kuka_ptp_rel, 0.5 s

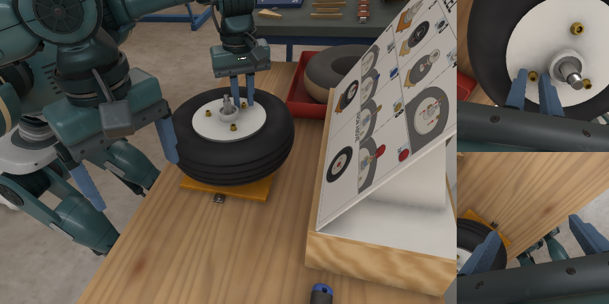R joints 132 52 -115 91 -66 99 -115, 460 -311 255, 1 0 -100, -50 -87 -1, 97. L joints 100 14 -87 77 -82 97 0, 501 27 159, 0 0 -100, -90 -45 0, 18. Torso joints 259. Base. Camera 685 -541 529, -29 70 -65, 95 30 -10

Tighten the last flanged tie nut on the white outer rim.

L: PTP_REL {A1 1.43, A2 0.07, A3 -2.16, A4 0.10, A5 1.71, A6 -1.50, A7 59.59}
